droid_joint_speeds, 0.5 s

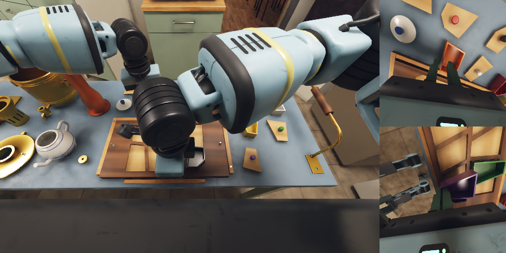R joints 131 6 -97 119 94 -81 21, 325 36 835, -1 0 -100, 100 1 -1, 2. L joints 130 28 -107 87 97 -77 71, 571 145 801, 0 0 -100, 23 -97 0, 22. Torso joints 313. Base. Head 0 58. Camera 211 0 1198, 52 0 -85, 0 -100 0

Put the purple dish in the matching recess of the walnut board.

[-0.05, -0.04, -0.07, -0.02, -0.09, 0.02, 0.03, 1.00, -0.03, 0.00, -0.01, -0.01, -0.02, 0.02, 0.00, 0.80, 0.000, 0.000, 0.000, 0.000, 0.00, 0.00]
